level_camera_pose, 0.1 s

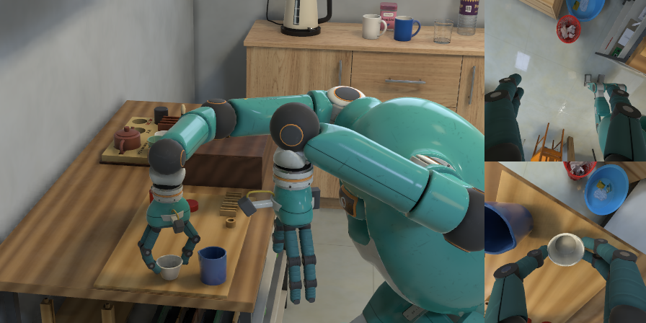R -146 829 1408, 0 100 0, -91 -1 -41, 46, tips 0 -32 145, 12 31 146, -12 31 146. L 77 633 1056, 0 100 0, -21 0 98, 126, tips 0 75 145, 12 -74 147, -12 -74 147. Base. Camera 876, 0 39 92, 100 0 0
R463707602500600500409499459046t500500500i500500500m500500500 L519658514500600500479500598126t500500500i500500500m500500500 B500500500

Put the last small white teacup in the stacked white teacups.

R463701604499600500409499459031t500510498i500494499m500492499
